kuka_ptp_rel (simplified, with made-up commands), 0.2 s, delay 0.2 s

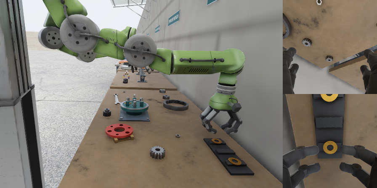R joints 12 27 38 26 143 112 -34, 621 -317 57, 0 0 -100, -97 26 0, 35, tips 19 -26 131, 18 26 130, -18 26 131, -18 -26 131. L joints 18 -23 79 64 142 116 63, 542 349 193, 40 13 -91, -48 87 -9, 126, tips 18 74 147, 18 -74 147, -18 -74 147, -18 74 147. Torso joints 785. Base. Camera 152 -779 346, 32 91 -26, 95 -32 5

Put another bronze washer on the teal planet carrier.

R: PTP_REL {A1 -0.10, A2 1.07, A3 -3.09, A4 -0.14, A5 1.49, A6 -3.04, A7 1.60}
R: GRIP(34.1)
R: SET_thumb({thumb_x 0.0, thumb_y 2.5, thumb_z 0.0})
R: SET_index({index_x 0.0, index_y -1.1, index_z 0.0})
R: SET_middle({middle_x 0.0, middle_y -0.9, middle_z -0.2})
